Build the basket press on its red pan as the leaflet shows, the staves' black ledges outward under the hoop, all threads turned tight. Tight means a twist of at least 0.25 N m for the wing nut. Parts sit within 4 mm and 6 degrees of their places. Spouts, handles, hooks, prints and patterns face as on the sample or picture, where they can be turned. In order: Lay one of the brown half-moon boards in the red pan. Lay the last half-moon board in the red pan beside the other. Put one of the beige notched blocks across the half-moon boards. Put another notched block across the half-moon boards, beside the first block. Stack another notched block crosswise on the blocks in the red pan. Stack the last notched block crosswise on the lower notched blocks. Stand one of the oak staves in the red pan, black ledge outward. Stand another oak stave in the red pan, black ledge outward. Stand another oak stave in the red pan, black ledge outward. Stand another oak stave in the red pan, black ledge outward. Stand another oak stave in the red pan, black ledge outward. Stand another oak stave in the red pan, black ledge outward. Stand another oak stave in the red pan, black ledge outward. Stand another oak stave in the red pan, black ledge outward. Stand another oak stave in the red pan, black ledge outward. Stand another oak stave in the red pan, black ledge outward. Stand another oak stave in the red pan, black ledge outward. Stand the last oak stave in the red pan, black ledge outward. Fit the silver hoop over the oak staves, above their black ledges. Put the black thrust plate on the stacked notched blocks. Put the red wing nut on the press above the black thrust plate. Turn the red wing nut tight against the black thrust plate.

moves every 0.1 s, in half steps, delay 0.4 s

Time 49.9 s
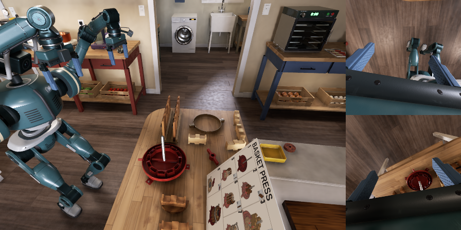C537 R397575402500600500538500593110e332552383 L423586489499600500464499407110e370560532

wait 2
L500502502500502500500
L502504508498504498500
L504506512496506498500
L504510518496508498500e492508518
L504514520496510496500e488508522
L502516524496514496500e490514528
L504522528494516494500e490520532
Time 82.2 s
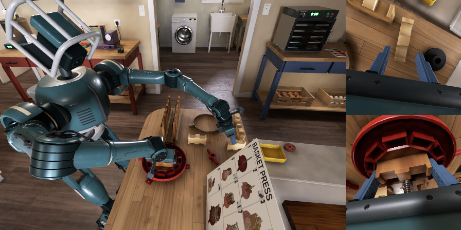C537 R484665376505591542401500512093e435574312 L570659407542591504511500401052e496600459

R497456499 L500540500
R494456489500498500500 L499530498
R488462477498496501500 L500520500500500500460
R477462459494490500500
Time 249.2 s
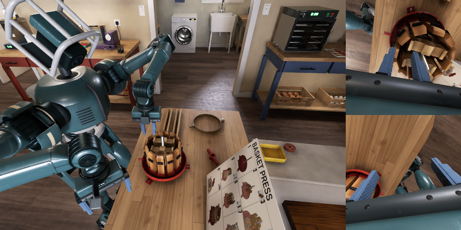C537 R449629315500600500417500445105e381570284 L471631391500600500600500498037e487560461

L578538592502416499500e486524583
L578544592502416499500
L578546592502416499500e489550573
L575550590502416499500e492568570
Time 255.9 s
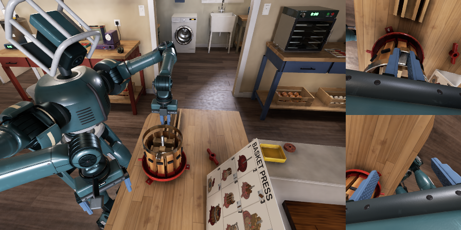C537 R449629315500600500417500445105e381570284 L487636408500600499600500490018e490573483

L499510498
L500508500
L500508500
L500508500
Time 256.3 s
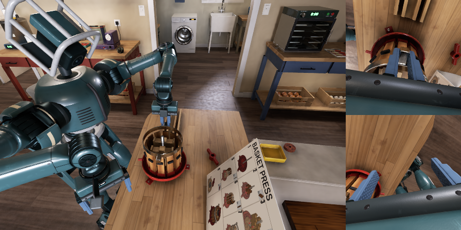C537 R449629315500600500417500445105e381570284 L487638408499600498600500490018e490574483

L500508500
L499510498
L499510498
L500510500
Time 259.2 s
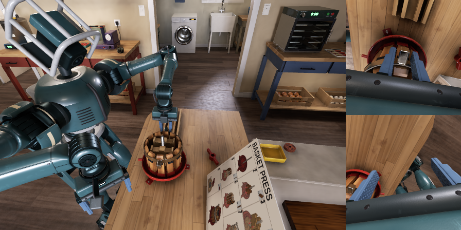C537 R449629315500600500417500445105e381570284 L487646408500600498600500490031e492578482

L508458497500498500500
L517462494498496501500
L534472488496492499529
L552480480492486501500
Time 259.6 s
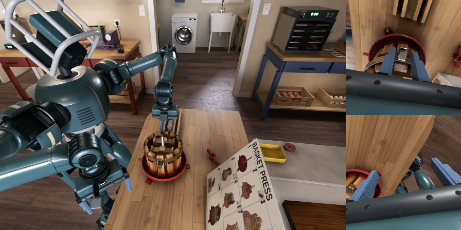C537 R449629315500600500417500445105e381570284 L487642407499600498600500490031e491577483

L571492473485476501500
L588504468478464497500e504516501
L603516462471454495500e504518505
L613524459466448493500
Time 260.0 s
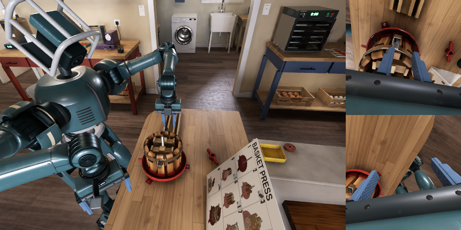C537 R449629315500600500417500445105e381570284 L493634405500600495600500495040e490574483

L617530458466444488500
L619534459467444484500
L617536460468444479500
L620538463471442476500
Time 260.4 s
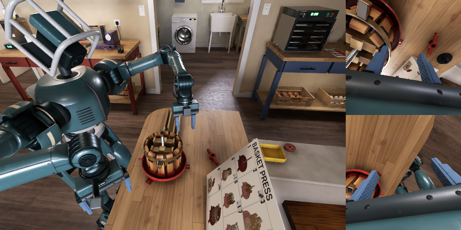C537 R449629315500600500417500445105e381570284 L513636398505597478597500524060e491578483

L619542465474442473500e512522449
L615546467476444472500
L608552469480450471500
L597558473485458474500
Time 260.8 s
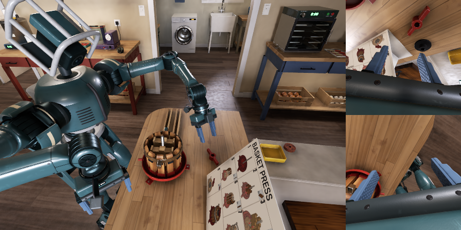C537 R449629315500600500417500445105e381570284 L539643389530588463578500562060e494585480

L580564479489468480500
L556564485494482489500
L532554489498492494500
L513540494
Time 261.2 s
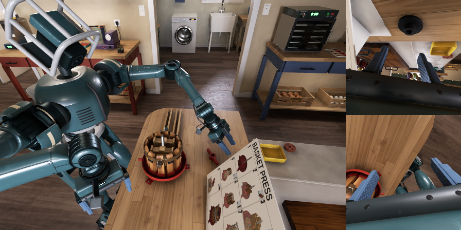C537 R449629315500600500417500445105e381570284 L564654382560573467548500588060e496592466

L503524497
hold
hold
hold
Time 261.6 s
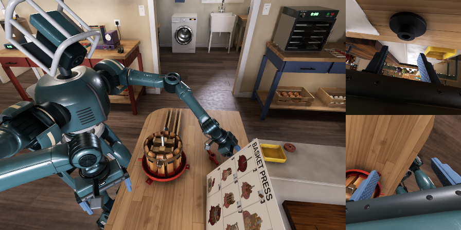C537 R449629315500600500417500445105e381570284 L575666379568568473537500593060e495604453

hold
L496506499
L494512500499500498500
L494520502
L496526501
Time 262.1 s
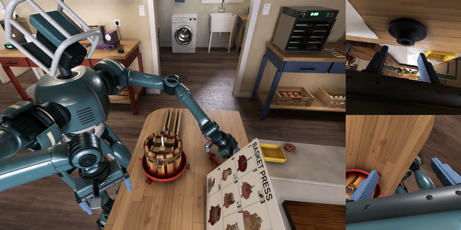C537 R449629315500600500417500445105e381570284 L575668379569567472537500593060e495606451

L498526501
L498518501
L499508498
hold
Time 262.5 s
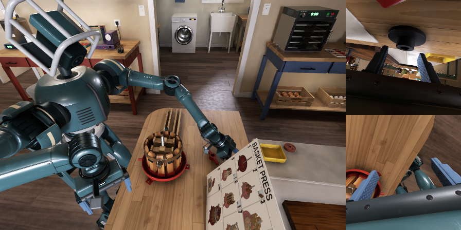C537 R449629315500600500417500445105e381570284 L574671380569567472537500593060e495607452

hold
L501500502500500500461
hold
L500500500
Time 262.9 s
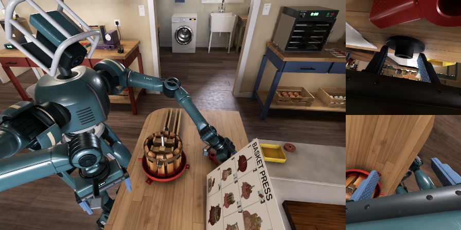C537 R449629315500600500417500445105e381570284 L574674379569567472537500593060e494609451

hold
hold
hold
hold
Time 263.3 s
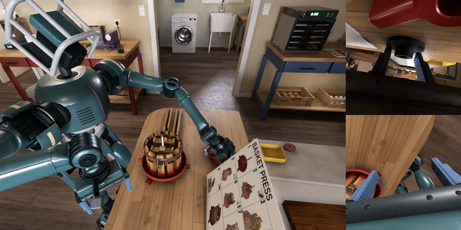C537 R449629315500600500417500445105e381570284 L574674380569567472537500593042e494610451

hold
L500488500
L498476501
L492460501e507470514
L479452501e508460523
L458440502
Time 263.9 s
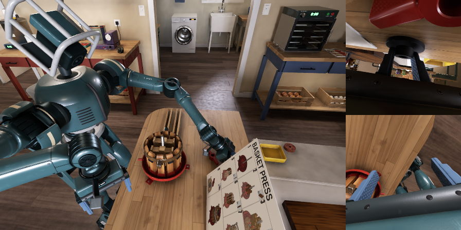C537 R449629315500600500417500445105e381570284 L574674379569567472537500593033e494610451

L436432503500502500500
L417424503500510500500
L403420500500522500500
L395420496500542500500e492442575
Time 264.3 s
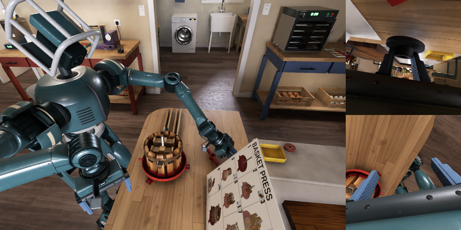C537 R449629315500600500417500445105e381570284 L570666380569567472537500593033e496604454

L391420495500562500500e483438586
L387422497500570500500e477446582
L384424495500572500500e472448573
L380428497500572500500e470452561
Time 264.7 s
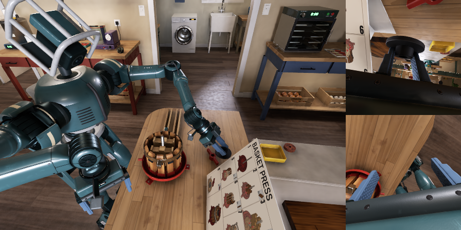C537 R449629315500600500417500445105e381570284 L551650380565567464548500588033e496593467

L379428497498572501500e473468551
L379432499498572501500
L382438502498568501500
L389450504498554501500
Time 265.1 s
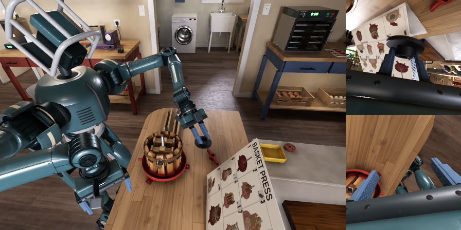C537 R449629315500600500417500445105e381570284 L526633380539567437585499552031e492581485

L404466503500540500500
L425488503500524500500
L448508501498512501500
L470520500
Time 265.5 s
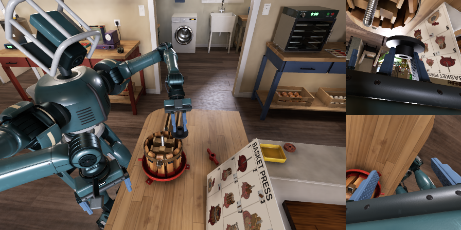C537 R449629315500600500417500445105e381570284 L500620380504567426600500505031e487577495

L485522501
L496514499
hold
hold
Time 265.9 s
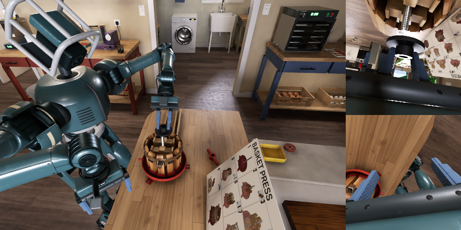C537 R449629315500600500417500445105e381570284 L485619381492567426599500489031e486578497

hold
L500500500
L500504500
L499506498
L497506499499502498500
L498508501
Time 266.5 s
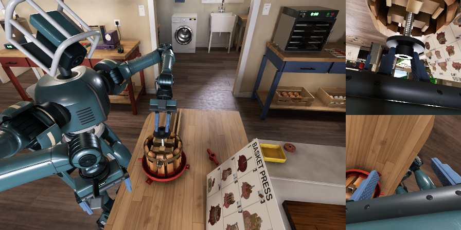C537 R449629315500600500417500445105e381570284 L485622381492567426599500489031e487579497

L500508500
L500508500e499496498
L500508500
L500506500
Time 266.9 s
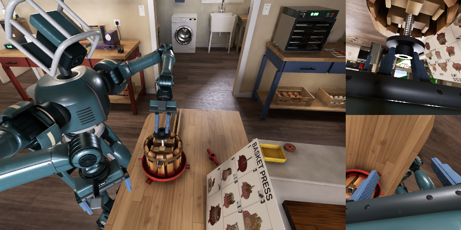C537 R449629315500600500417500445105e381570284 L484623380492567426599499489031e487580496

L500510500
L500510500
L498510501
L498508501
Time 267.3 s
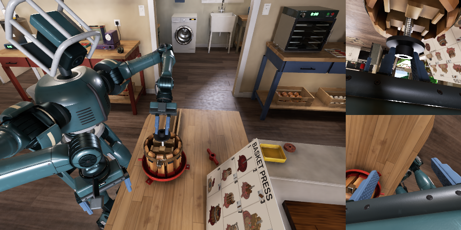C537 R449629315500600500417500445105e381570284 L484625380492567426599499488031e487580496

L500508500
L500508500
L500510500
L500510500
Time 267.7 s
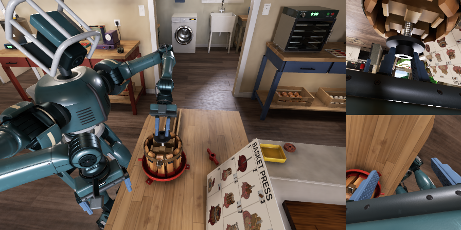C537 R449629315500600500417500445105e381570284 L484627380492567426599499488031e487581496

L501510502
L501508502
L500508500
L500510500
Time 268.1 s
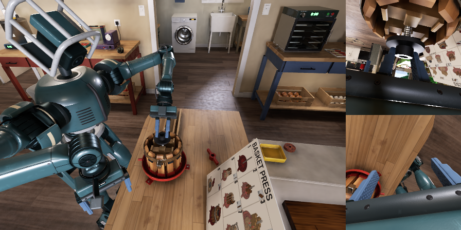C537 R449629315500600500417500445105e381570284 L484630380492567426599499488031e488581495

L500510500
L500508500
L498508501
L498510501
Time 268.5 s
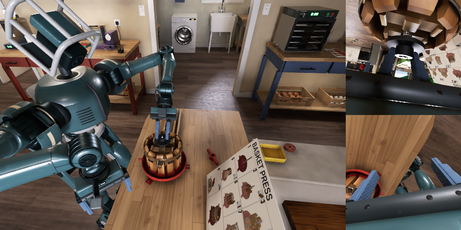C537 R449629315500600500417500445105e381570284 L484632380492567426599499488031e488582495

L500510500
L500510500
L500508500
L500506500
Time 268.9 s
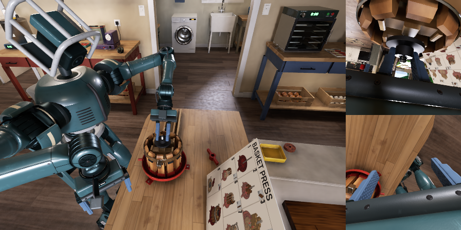C537 R449629315500600500417500445105e381570284 L484634380492567426599499488031e488583495

hold
hold
L500504500500500500515
hold
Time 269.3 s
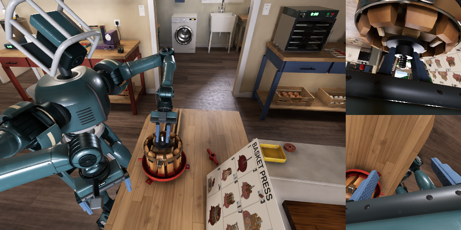C537 R449629315500600500417500445105e381570284 L484637380492567426599499488031e488584495

hold
hold
L500498500
L500488500
L500474500
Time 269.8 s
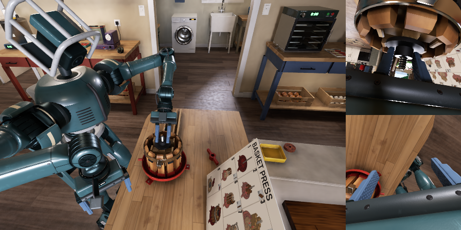C537 R449629315500600500417500445105e381570284 L484637380492567426599499489045e489584495

L503462501
L509454501502500499500e494476506
L522458503504498501500
L535466505508496499512
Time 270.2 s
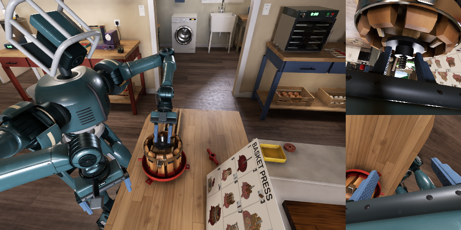C537 R449629315500600500417500445105e381570284 L484636380492567426599499488046e488584495

L556484508515490499500
L576500512523486499500
L596520516532482500500
L611538521540478501500
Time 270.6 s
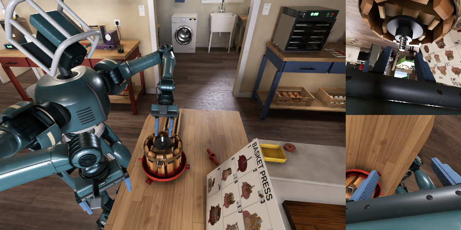C537 R449629315500600500417500445105e381570284 L487627381493568427599499489046e487580495

L616552524546474503500e519482426
L616560524546472503500e520488411
L609570522546472505500
L601584523548472509500
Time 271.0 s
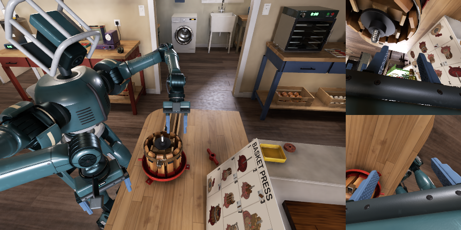C537 R449629315500600500417500445105e381570284 L503627383500579439600500499058e489577490

L581594521544474510500
L563600518537478509500
L541596514525486506500
L523588507514492504500
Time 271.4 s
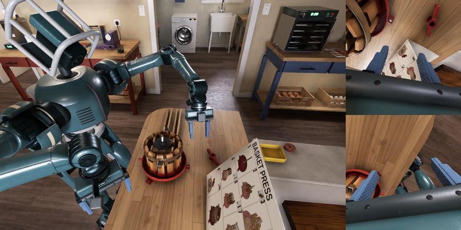C537 R449629315500600500417500445105e381570284 L528639388505595470598501519058e493576472

L511564502506496500500
L504540501502498499500
L500520500
hold
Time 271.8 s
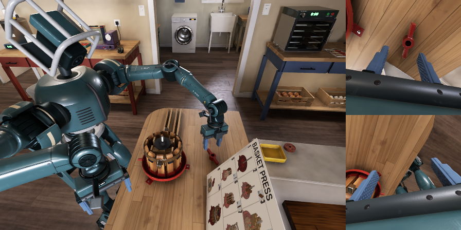C537 R449629315500600500417500445105e381570284 L542660392500600497594501534058e495588450

L500500500
hold
L502500499
L504504501500502500500
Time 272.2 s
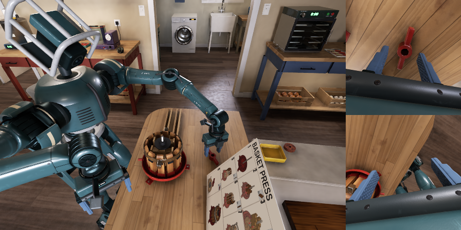C537 R449629315500600500417500445105e381570284 L544670392500600499593501536058e494595446

L506512500500504500500
L506524500499504498500
L503534501
L503530501502502499500
L500522500
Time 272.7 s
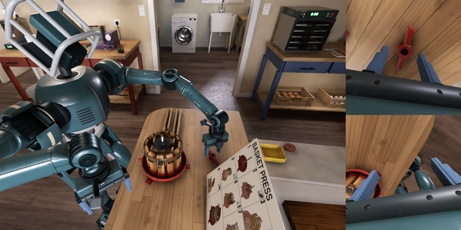C537 R449629315500600500417500445105e381570284 L544670392500600499593500536058e494596445

L499512498
hold
hold
L500500500500500500460
